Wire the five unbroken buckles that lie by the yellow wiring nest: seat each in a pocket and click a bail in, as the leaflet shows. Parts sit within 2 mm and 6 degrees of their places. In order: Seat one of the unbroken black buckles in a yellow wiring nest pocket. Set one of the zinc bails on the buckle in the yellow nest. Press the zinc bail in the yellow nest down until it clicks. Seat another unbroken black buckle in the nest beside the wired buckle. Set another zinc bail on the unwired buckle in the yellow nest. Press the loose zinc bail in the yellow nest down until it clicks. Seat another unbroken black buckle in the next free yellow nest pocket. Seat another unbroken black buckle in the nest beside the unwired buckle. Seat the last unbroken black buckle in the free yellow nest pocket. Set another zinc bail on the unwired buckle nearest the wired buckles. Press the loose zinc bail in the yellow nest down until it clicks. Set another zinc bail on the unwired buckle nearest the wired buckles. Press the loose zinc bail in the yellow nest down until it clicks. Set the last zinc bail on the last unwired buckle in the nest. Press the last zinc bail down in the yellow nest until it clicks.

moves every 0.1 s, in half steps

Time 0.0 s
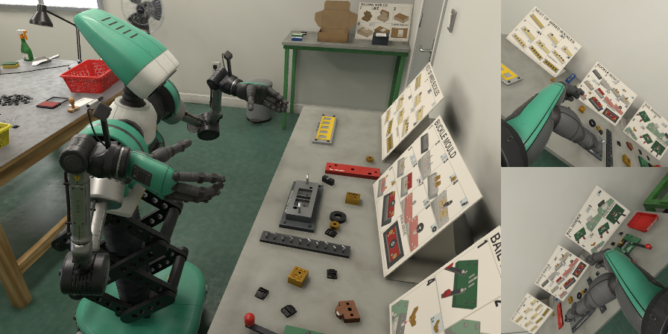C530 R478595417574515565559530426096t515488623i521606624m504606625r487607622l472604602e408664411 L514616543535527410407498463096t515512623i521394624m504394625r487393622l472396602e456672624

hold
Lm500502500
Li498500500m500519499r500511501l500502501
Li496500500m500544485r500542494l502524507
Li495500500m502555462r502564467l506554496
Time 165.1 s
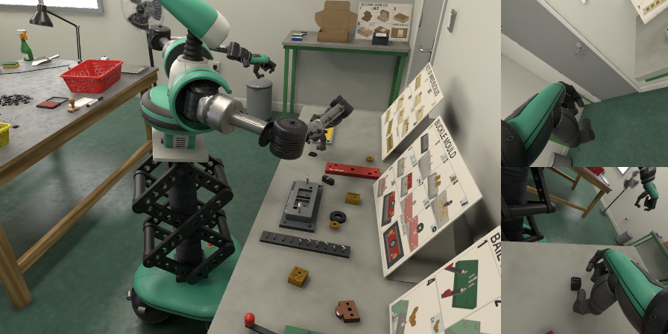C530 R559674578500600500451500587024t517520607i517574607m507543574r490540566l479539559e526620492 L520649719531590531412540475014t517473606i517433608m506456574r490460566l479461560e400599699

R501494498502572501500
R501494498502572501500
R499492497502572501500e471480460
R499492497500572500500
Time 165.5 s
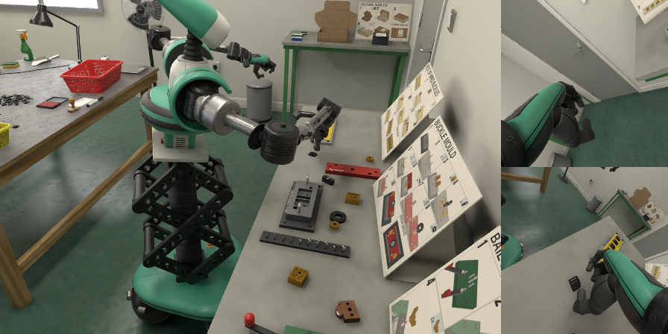C530 R559673577500600500501500600024t517520607i517574607m507543574r490540566l479539559e519618482 L520649719531590531412540475014t517473606i517433608m506456574r490460566l479461560e400600699

R499494497500570500500
R498494499500570500500
R500494500502562501500
R500494500502546501500
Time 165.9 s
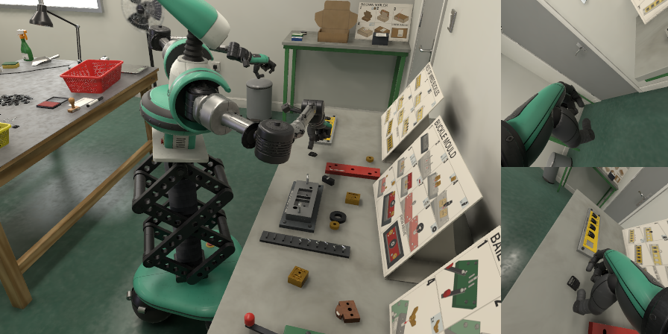C530 R559671577500600500547500588024t517520607i517574607m507543574r490540566l479539559e516616478 L520649719531590531412540475014t517473606i517433608m506456574r490460566l479461560e400600699

R501496498500528500500
hold
R500500500
R500500500500500500500
hold
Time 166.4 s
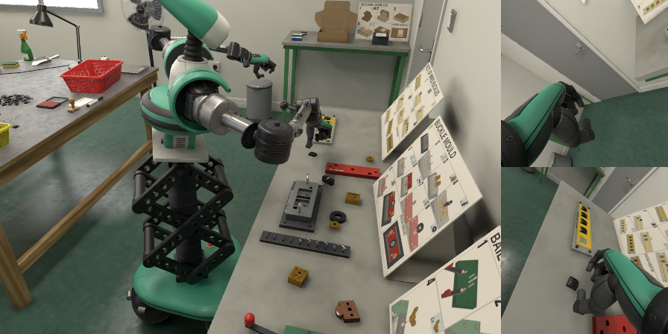C530 R559671577500600500558500582024t517520607i517574607m507543574r490540566l479539559e516616478 L520649719531590531412540475014t517473606i517433608m506456574r490460566l479461560e400600699

R500506500t500501500
R499516502500498500500t500504499i500497499m500500499r500500499l500500499
R499530502t500503500i500498501m499500500r499500500l500500501
R501544503500496500500i500499500l500499500
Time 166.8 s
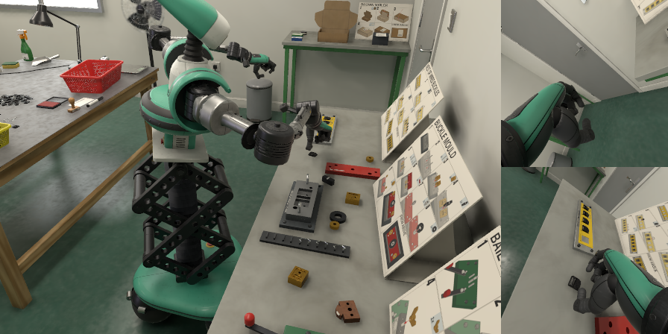C530 R559674577500600500557500582020t517522606i517572607m506543574r490540565l479539559e516617478 L520649719531590531412540475014t517473606i517433608m506456574r490460566l479461560e400600699

R501548503t500503499i500497499m500500498r500500498l500500499
R499542502t500499500i500499500m500500501r500500501l501500500e502508504
R499530502t500501500i500497500m500500499r500500499l501500499
R500516500t500499501i500501501m500500501r500500501l500500501
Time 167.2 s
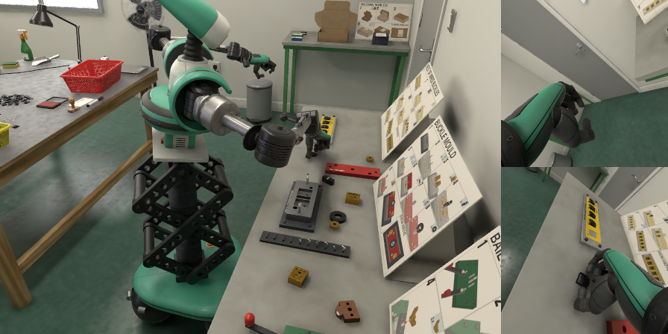C530 R559683578500600500556500583019t517523606i517570607m506543574r490540565l479539559e517619480 L520649719531590531412540475014t517473606i517433608m506456574r490460566l479461560e400599699

R500510500
Rt500499500r500500501l500500501
hold
hold
Rt501504501i500496501
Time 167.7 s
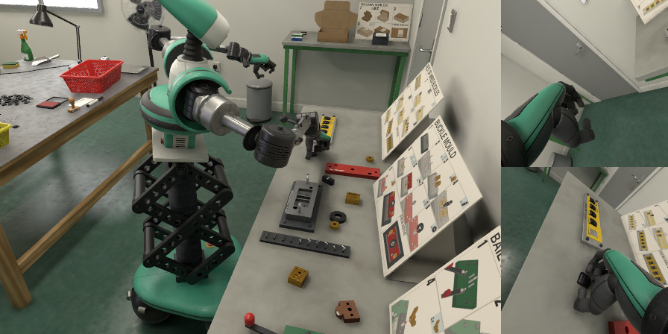C530 R559683578500600500556500583019t517523606i517570607m506543574r490540566l479539560e517619480 L520649719531590531412540475014t517473606i517433608m506456574r490460566l479461560e400600699

hold
hold
Rt501503500i501496500
Ri500496500
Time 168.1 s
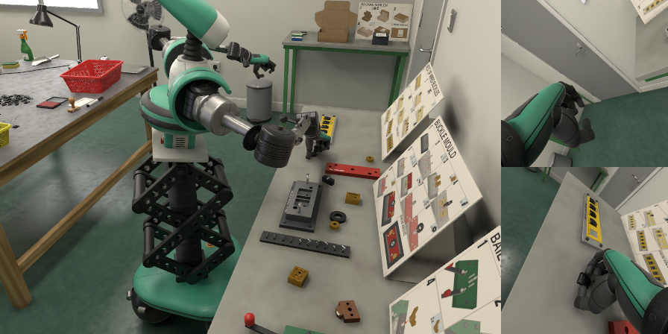C530 R559683578500600500556500583013t517527606i518565607m506543574r490540566l479539560e517619480 L520649719531590531412540475014t517473606i517433608m506456574r490460566l479461560e400600699

Rt500503500i500496500
Rt500499501i500500501
Rt500501500i500499500m500500499r500500499l500500499
Rt500502499i500498499m500500497r500500497l501500497
hold
R499502497t500503499i500496499m500500497r500500497
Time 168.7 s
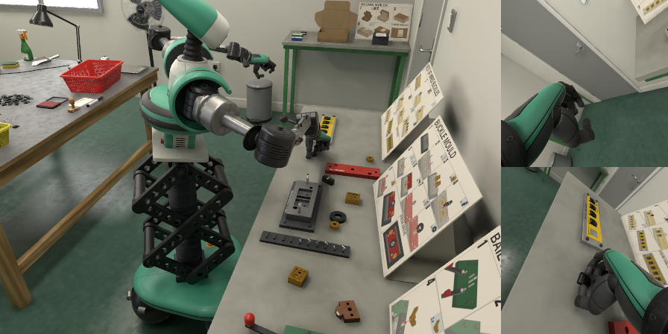C530 R559683578500600500556500583011t517528605i518564607m506543571r490540564l479539557e517619480 L520649719531590531412540475014t517473606i517433608m506456574r490460566l479461560e400600699

R499500497m500500497r500500497l500500498
R500492500
R502480501500498500500m500500497r500500497l500500498
R503462507m500500497l501501498
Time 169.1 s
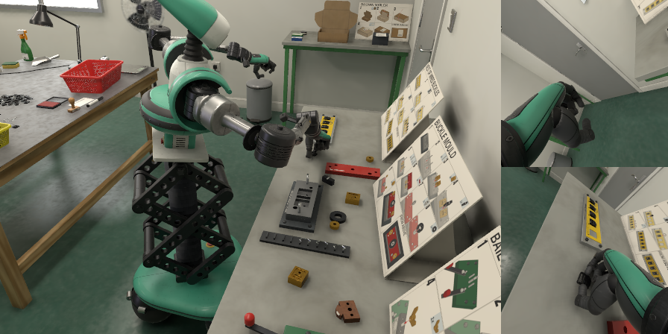C530 R559682578500600500555500583010t517529606i518565607m506543568r490540561l479539555e517619480 L520649719531590531412540475014t517473606i517433608m506456574r490460566l479461560e400600699

R506442513501496498500
R510422525502492497500m500501498r500501498l500501498
R514404537502488494500
R520406551502486494500e534468539
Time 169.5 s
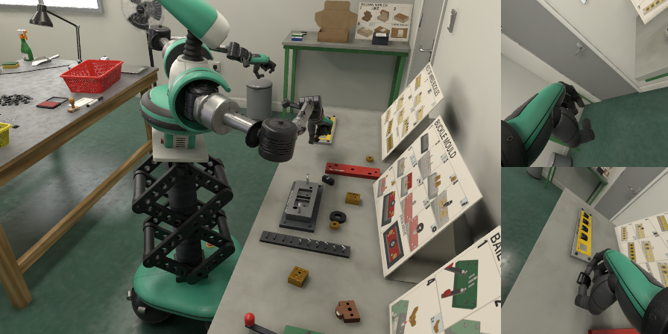C530 R562667583503600501551497586011t517529606i518565607m506544565r490540558l479540553e519615482 L520649719531590531412540475014t517473606i517433608m506456574r490460566l479461560e400600699

R528420563502482497500r500502499l500501499
R532454573501478498500
R533492578500478500500
R532530573499480502500
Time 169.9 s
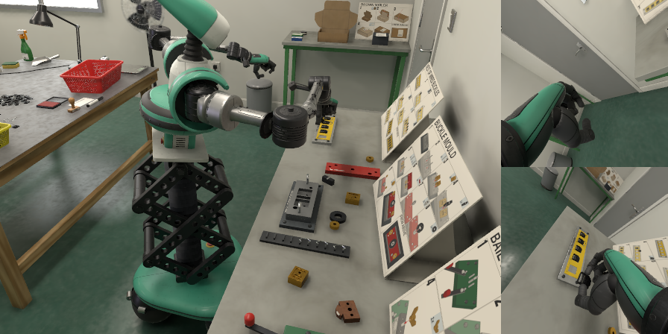C530 R568657597504600502538497592011t517529606i518565607m506544565r490542557l478541552e528612495 L520649719531590531412540475014t517473606i517433608m506456574r490460566l479461560e400600699

R526556559499484502500
R521570545498488503500
R518570535498490503500
R513558528499492502500e509520537
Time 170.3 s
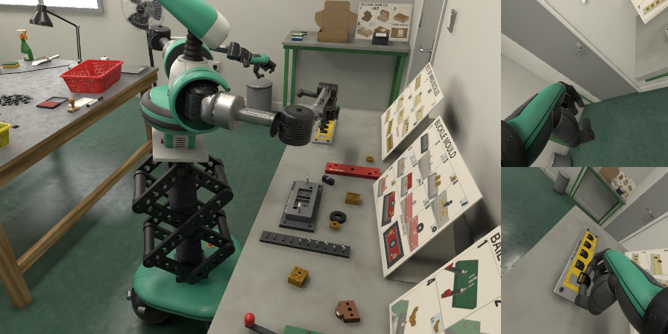C530 R573669607501600500529499596011t517529606i518565607m506544565r490542557l478541552e533618507 L520649719531590531412540475014t517473606i517433608m506456574r490460566l479461560e400600699

R508542517
R503524509500498500500
hold
hold
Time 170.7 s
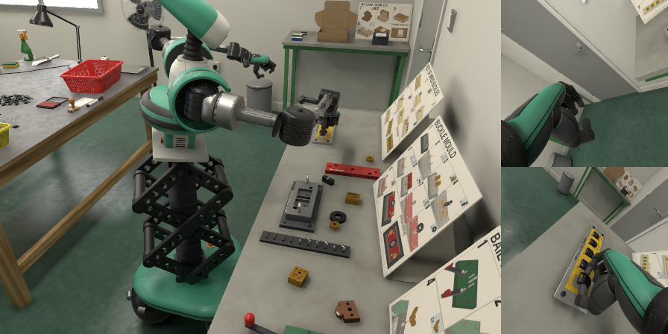C530 R574675610500600500526500597011t517529606i518565607m506544565r490542557l478541552e534620511 L520649719531590531412540475014t517473606i517433608m506456574r490460566l479461560e400599699

hold
R501504498500498500500
R501510498
R499516497500496500500
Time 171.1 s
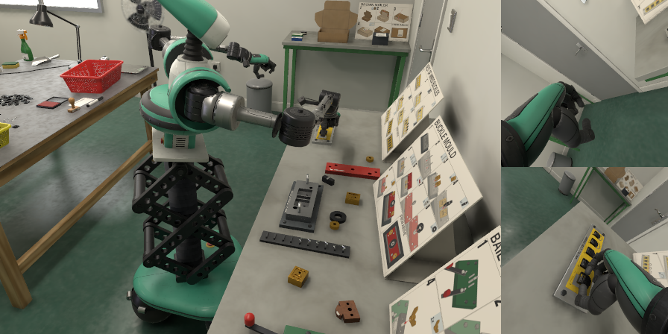C530 R574677610500600500525500597011t517529606i518565607m506544565r490542557l478541552e534620511 L520649719531590531412540475014t517473606i517433608m506456574r490460566l479461560e400599699

R498518499
R497514501
R497508501
R497502501
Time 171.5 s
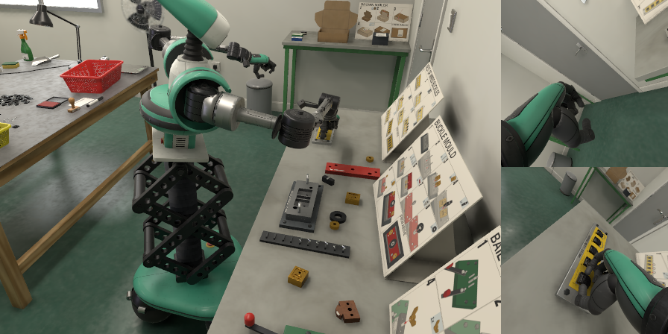C530 R573679610500600500524500597011t517529606i518565607m506544565r490542557l478541552e534622511 L520649719531590531412540475014t517473606i517433608m506456574r490460566l479461560e400599699

R497502501
hold
R498500499
hold
